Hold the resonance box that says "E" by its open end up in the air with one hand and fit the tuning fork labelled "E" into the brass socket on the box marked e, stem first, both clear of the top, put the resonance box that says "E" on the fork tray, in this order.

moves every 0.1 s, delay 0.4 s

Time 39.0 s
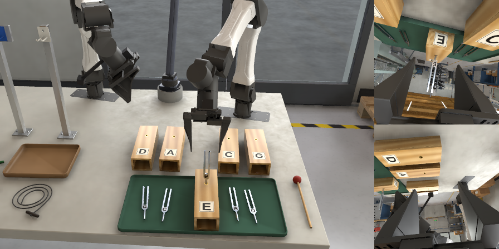C531 R455630508555584501486508599074 L511650463493569428600501491075

hold
hold
hold
hold
hold
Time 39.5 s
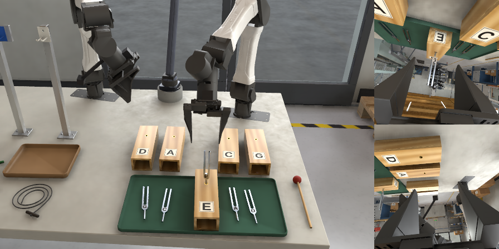C531 R455630508555584501486508599074 L511647467493569428600501492075

hold
hold
hold
hold
hold
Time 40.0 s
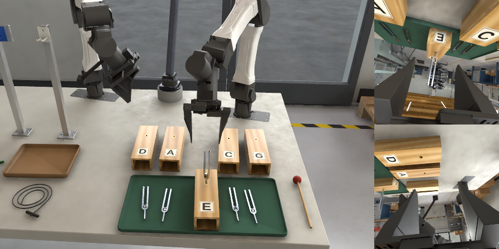C531 R455630508555584501486508599074 L511647467493569428600501492075

done
